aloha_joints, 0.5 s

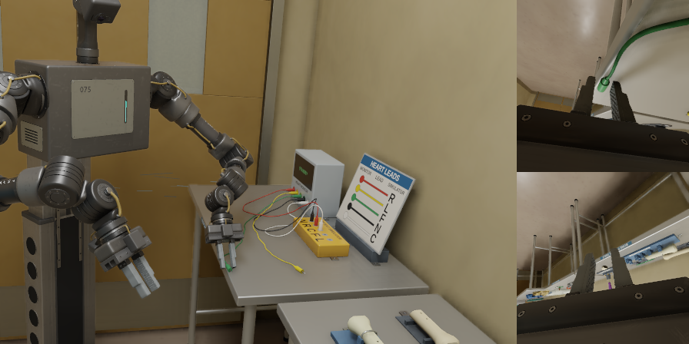R joints 53 38 -42 90 -66 -39 92, 681 -280 174, 62 18 -76, -28 96 0, 24. L joints 33 43 -62 110 -35 -47 77, 505 178 16, 53 -32 -79, 51 86 0, 24. Torso joints 845. Base. Camera 1401 -898 688, -58 77 -26, 78 62 9
[0.570, 0.743, -1.082, 1.925, -0.603, -0.813, 1.337, 0.22, 0.926, 0.671, -0.732, 1.578, -1.155, -0.689, 1.608, 0.22, 0.845, 0.000, 0.000, 0.000]

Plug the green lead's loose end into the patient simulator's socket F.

[0.568, 0.743, -1.082, 1.920, -0.600, -0.810, 1.334, 0.00, 0.927, 0.670, -0.733, 1.575, -1.155, -0.688, 1.606, 0.22, 0.845, 0.000, 0.000, 0.000]
